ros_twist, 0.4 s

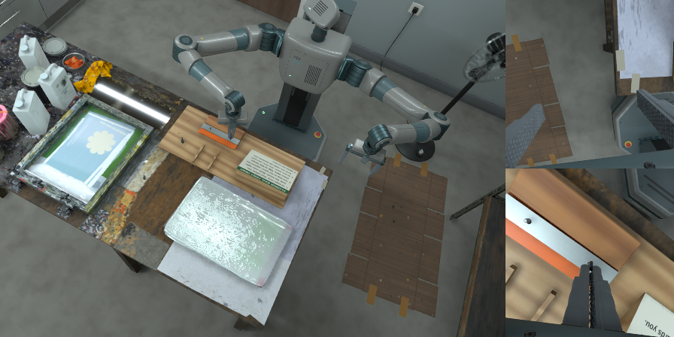R 549 -198 71, 0 0 -100, -41 91 0, 3. L 523 379 186, 0 0 -100, 0 -100 0, 128. Base. Camera 1447 122 1579, -46 -9 -88, -39 91 11

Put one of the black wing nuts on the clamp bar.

right_twist: {linear: {x: -0.002, y: -0.001, z: -0.023}, angular: {x: 0.00, y: 0.00, z: 0.00}}
right_gripper: {position: 0.000}
left_twist: {linear: {x: 0.000, y: 0.000, z: 0.000}, angular: {x: 0.00, y: 0.00, z: 0.00}}
left_gripper: {position: 0.128}
cmd_vel: {linear: {x: 0.000, y: 0.000}, angular: {z: 0.000}}
